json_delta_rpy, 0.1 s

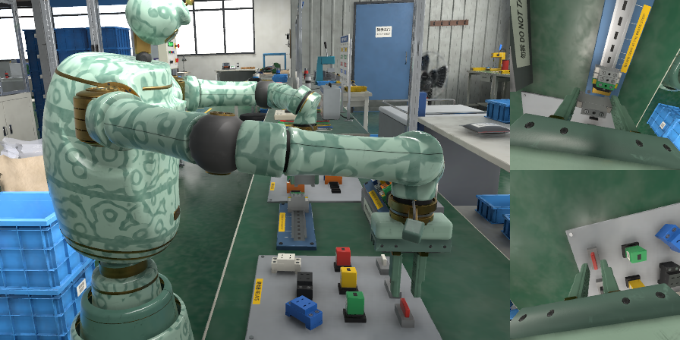R 632 -419 57, -1 0 -100, -100 1 1, 21. L 493 100 88, 0 1 -100, -100 1 0, 55. Base. Camera 445 -1066 427, -7 96 -26, 100 7 -3

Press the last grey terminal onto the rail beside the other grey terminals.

{"left": {"position": {"x": -4.5, "y": -14.8, "z": -1.5}, "grip": 0.41}}
